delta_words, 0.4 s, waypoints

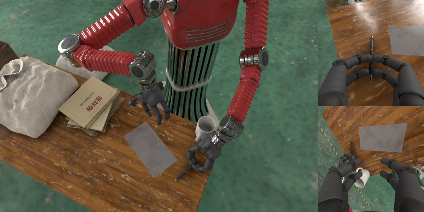R -9 814 430, 20 94 -28, -58 34 74, 45, tips 18 -31 147, 18 30 147, -18 31 147, -18 -30 147. L 141 995 283, -57 69 -44, -62 0 79, 0, tips 18 8 130, 18 -5 130, -18 -11 130, -18 11 130. Camera 1015, 0 86 50, 100 1 0

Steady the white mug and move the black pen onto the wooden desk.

R right 0 open 1t500500500i500500500m500500500r500500500 L right 1 down 5 tipaway 0t500502500i500498499m500501499r500499499
